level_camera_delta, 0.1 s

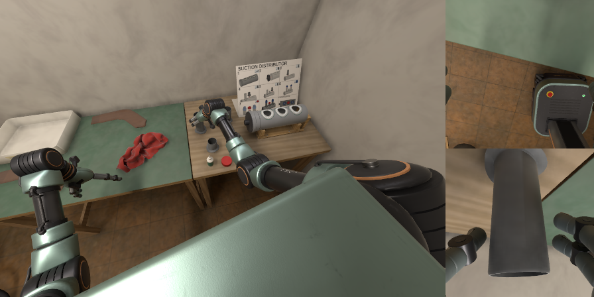R -136 609 606, -44 77 47, -73 0 -68, 62, tips 0 -40 145, 12 39 146, -12 39 147. L -510 594 211, -3 100 8, 91 0 41, 126, tips 0 75 145, 12 -74 147, -12 -74 147. Base. Head -24 56. Camera 714, 0 83 55, 100 0 0

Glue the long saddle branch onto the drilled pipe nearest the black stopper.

R500500500500500500489t500508500i500492500m500492500 L500500500 B500500500
